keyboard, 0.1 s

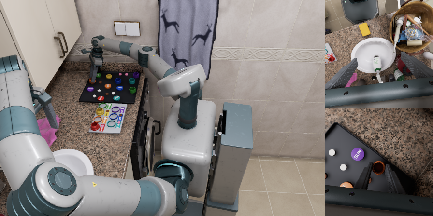R -468 1001 1394, -31 94 -14, -43 0 90, 38. L -377 618 533, 0 100 0, -22 0 -98, 128. Base. Camera 1918, -1 67 74, 100 1 0

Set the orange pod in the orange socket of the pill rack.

R> d3 r12 s12 x6
